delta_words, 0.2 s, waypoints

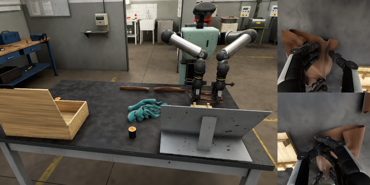R 408 645 1146, 1 100 0, 19 0 98, 0, tips 0 -4 143, 23 -7 142, 0 11 149, -23 -9 142. L 551 648 1119, 0 100 1, -18 1 -98, 27, tips 0 24 145, 23 -21 147, 0 -21 147, -23 -21 147. Base. Camera 666, -1 46 89, 100 3 0

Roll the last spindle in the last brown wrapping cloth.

R right 0 open 1t500516491i500500500m500479491r500499500 L right 1 down 3 away 4 tipaway 1 close 8t500496500i500505500m500505500r500506500 B500500500
